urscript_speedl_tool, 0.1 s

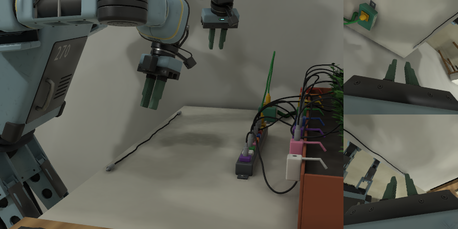R -56 244 1200, -26 93 -24, 68 0 -74, 24. L 145 130 1599, -7 89 45, -99 0 -14, 22. Base. Camera 386, 0 22 98, 100 0 0

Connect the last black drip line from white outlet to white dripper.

speedl(in_tool([-0.104, -0.025, 0.091, -0.28, -0.54, -0.61]), a=5) # right
rq_move(200) # right
speedl(in_tool([-0.033, 0.199, 0.168, 0.43, -0.59, 0.64]), a=5) # left
rq_move(203) # left
set_base([0.000, 0.000, 0.00])
